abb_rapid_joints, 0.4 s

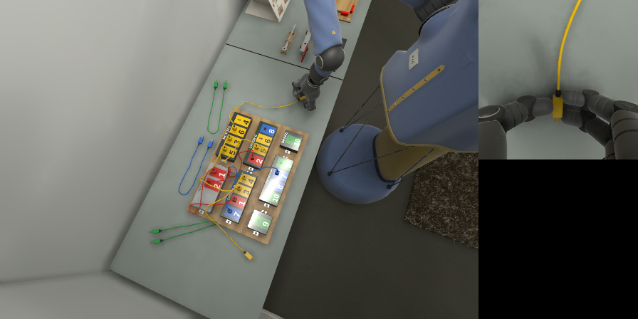R joints 116 15 -120 136 -67 2 -92, 506 -62 856, 9 -15 -98, 43 -88 18, 8, tips 0 -17 158, 15 14 160, -15 14 159. Torso joints 606. Base. Camera 724 614 2005, 5 -32 -95, -100 -1 -5
MoveAbsJ [116.5,15.3,-119.6,136.0,-67.2,2.1,-91.6], vmax, fine, tool0;
g_MoveTo 8.3;
Set_thumb [0.0,-16.8,158.0];
Set_index [15.2,13.7,159.9];
Set_middle [-15.2,14.3,159.5];
Set_torso [605.9];
Set_base [0.0,0.0,0.0];

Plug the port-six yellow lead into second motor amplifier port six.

MoveAbsJ [116.5,15.3,-119.6,136.0,-67.2,2.2,-91.7], vmax, fine, tool0;
g_MoveTo 11.5;
Set_thumb [0.0,-19.2,158.5];
Set_index [15.2,15.8,160.1];
Set_middle [-15.2,16.6,159.8];
Set_base [0.0,-0.1,0.0];
